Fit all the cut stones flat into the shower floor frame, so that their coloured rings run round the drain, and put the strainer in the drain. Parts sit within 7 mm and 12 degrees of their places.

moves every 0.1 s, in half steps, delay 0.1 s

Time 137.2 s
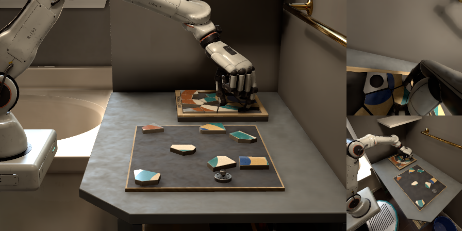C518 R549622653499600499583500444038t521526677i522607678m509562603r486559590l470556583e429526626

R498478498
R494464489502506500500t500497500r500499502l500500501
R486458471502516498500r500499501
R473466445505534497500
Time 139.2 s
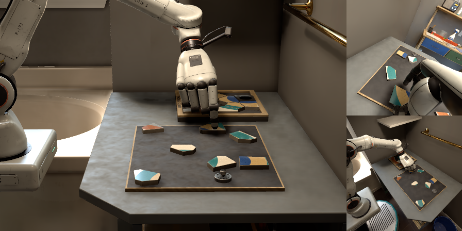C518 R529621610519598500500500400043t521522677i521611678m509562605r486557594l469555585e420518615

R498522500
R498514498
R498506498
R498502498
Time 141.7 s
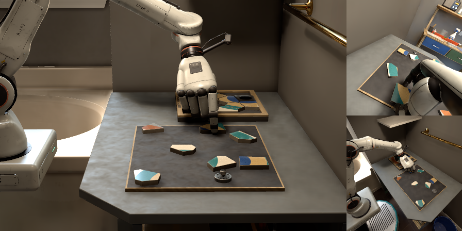C518 R529624610519598499500499400033t521528677i521603678m509562594r486558584l470558576e421519616

R498486498m500501496r499501496l500501497
R498472500
R502456512500492500500
R505452531500482500500m500501498r500502498l500501499
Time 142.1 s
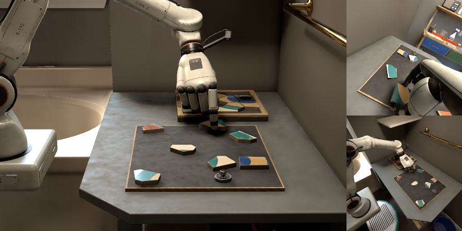C518 R529620611519598500503499400033t521528677i521604678m509563590r486559581l469559573e419518616

R510460560500466500500
R517476584500454500500
R522490603502444498500
R524496613502438498500
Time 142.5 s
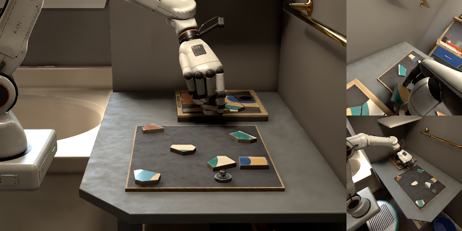C518 R533614629517598506534500406034t521528677i521604678m509564589r486560579l469560572e415517618

R523496617502434498500
R525496620502434498500
R525496618502434498500
R527496618502434498500
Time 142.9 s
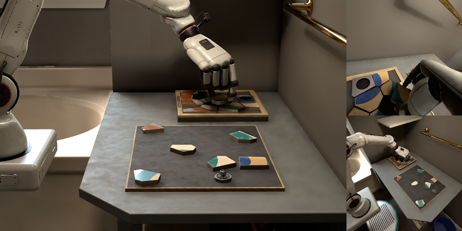C518 R539615655511599513574500433034t521528677i521604678m509564589r486560579l469560572e416517621

R527494618505434497500
R526496616505436497500
R522500601505444497500
R519504582504454499500
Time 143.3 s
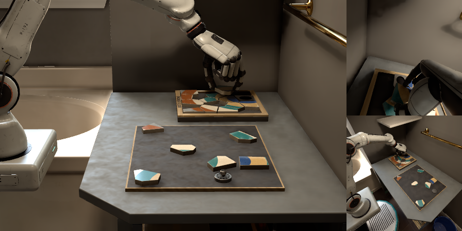C518 R544615680504599517596501474034t521528677i521604678m509564589r486560579l469560572e421521625

R513510557504468499500
R508512536505480497500
R504508515507490497500
hold
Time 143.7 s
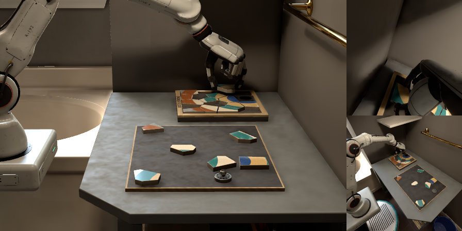C518 R546618690501598518600501491034t521528677i521604678m509564589r486560579l469560572e425524628

hold
hold
R498502498
R498508500
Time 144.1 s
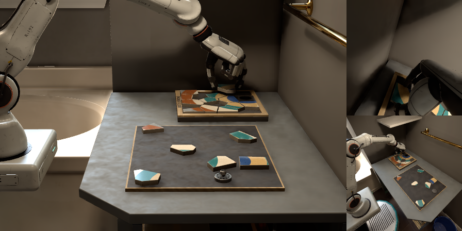C518 R546618690501598520600500491034t521528677i521604678m509564589r486560579l469560572e425524627

R498516500
R498518500
R496514497
R498508498
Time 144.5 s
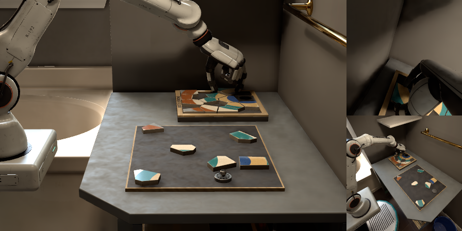C518 R546622690501598520600500491034t521528677i521604678m509564589r486560579l469560572e425525628

hold
R498498500
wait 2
R498498498498500500500t501512498i502489498
Rt500504500i500496500
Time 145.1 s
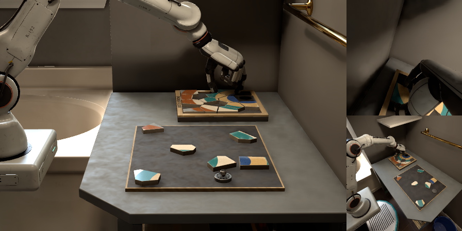C518 R546622690501598520600500491034t521529676i521604678m509564589r486560579l469560572e426525628

Rt500499500i500501500
Rt500499500i500501500
Rt500498500i500501500
Rt500497500i500502500
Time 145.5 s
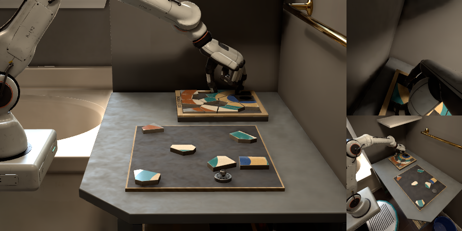C518 R546622690501598519600500491036t521527677i521606678m509564589r486560579l469560572e426525628

Rt500496500i500503500
hold
Rt500497500i500501500
hold
hold
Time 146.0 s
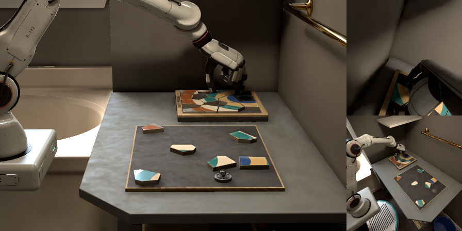C518 R546622690501598519600500491042t521523677i521609678m509564589r486560579l469560572e426525628

hold
R498480498
R498462498
R498456498t500501500m500499506r500500504l501497503
R498464498m500499508r500498505l500498504
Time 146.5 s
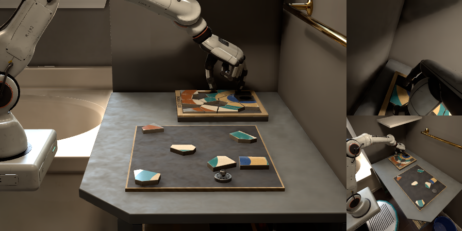C518 R546617690502598519600500491042t521523677i521609678m509563590r486560580l469559573e424524627

R498478498m500501510r500498510l501497508
R498490498t500501500m500500509l500499505
Rm500499507
Rm500499505r500500503l501500502
